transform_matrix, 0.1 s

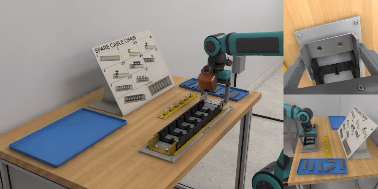R 371 0 904, 0 0 -100, -97 -24 0, 94. Camera -521 1189 1504, 70 -61 -37, -67 -75 -2
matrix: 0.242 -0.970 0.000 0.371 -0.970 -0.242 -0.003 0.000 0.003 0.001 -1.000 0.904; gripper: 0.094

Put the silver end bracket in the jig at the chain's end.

matrix: 0.242 -0.970 0.000 0.371 -0.970 -0.242 -0.003 0.000 0.003 0.000 -1.000 0.887; gripper: 0.083
